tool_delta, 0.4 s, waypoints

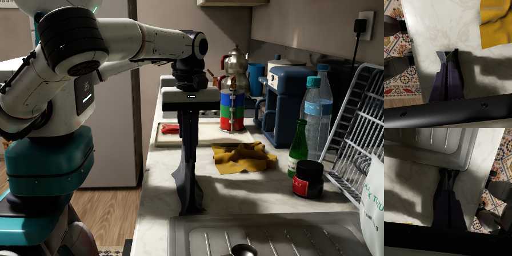R -3 309 783, 0 100 1, -99 0 -11, 2. L -22 310 971, 0 100 0, 99 0 11, 2. Base. Camera 446, 0 29 96, 100 0 0

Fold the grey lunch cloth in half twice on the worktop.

R486534485500501499499 L513471485500500498499 B500500500
